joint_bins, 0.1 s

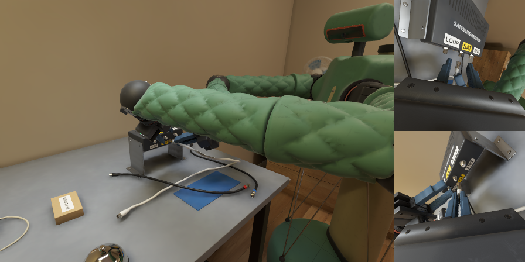R joints 91 -9 -95 95 -153 111 165, 715 334 127, 90 -19 -40, -44 -43 -79, 6. L joints 100 64 -98 97 -43 73 -3, 761 333 145, -11 -71 -70, -45 -59 67, 35. Torso joints 503. Camera 581 975 383, 11 -94 -32, -99 -12 2

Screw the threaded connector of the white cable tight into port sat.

130 129 125 131 125 125 126 0 128 128 128 128 128 128 128 81 128
